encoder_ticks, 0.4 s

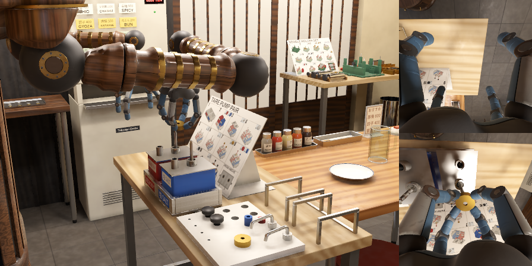R joints 6 81 -85 102 81 -85 50, 534 231 219, 0 20 -98, 71 69 14, 39, tips 0 -30 178, 29 0 177, 0 29 177, -30 -1 177. L joints 93 87 -93 116 86 -88 -23, 498 570 194, 1 -1 -100, -70 71 -1, 176, tips 0 98 179, 97 0 179, 0 -98 179, -98 0 179. Torso joints 322. Base. Camera -26 -1191 639, 39 87 -29, 91 -42 -2
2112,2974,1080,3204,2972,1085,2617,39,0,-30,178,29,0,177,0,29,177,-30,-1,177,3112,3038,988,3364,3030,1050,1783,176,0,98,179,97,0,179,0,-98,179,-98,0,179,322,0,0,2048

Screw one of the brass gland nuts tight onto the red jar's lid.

2113,2956,1065,3219,2950,1093,2631,25,0,-21,173,16,-1,171,0,16,171,-16,-2,171,3111,3038,988,3364,3030,1050,1783,176,0,98,179,98,0,179,1,-98,179,-98,1,179,322,0,0,2048
